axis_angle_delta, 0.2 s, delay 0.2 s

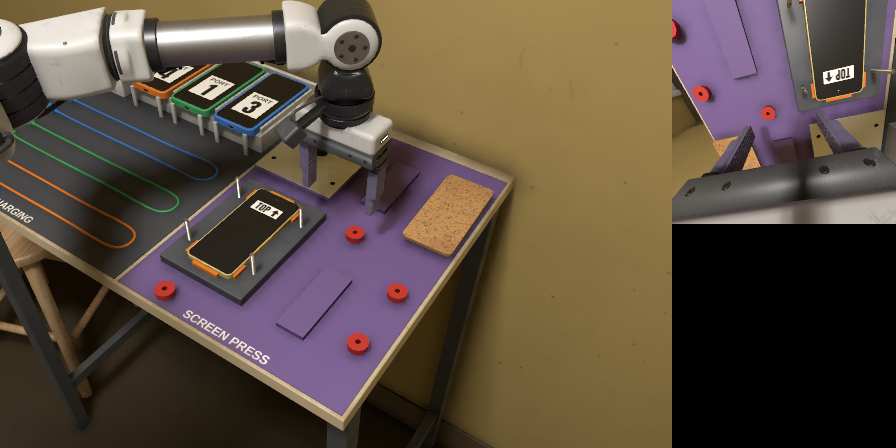R 781 -72 926, 0 1 -100, 7 100 1, 86. Base. Camera 217 -361 1471, 64 33 -69, 48 -88 3

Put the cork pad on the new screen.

position: 6.0 -7.4 0.0; rotation: 0.20 -0.63 0.75 0.7
base: 0.0 0.0 0.0
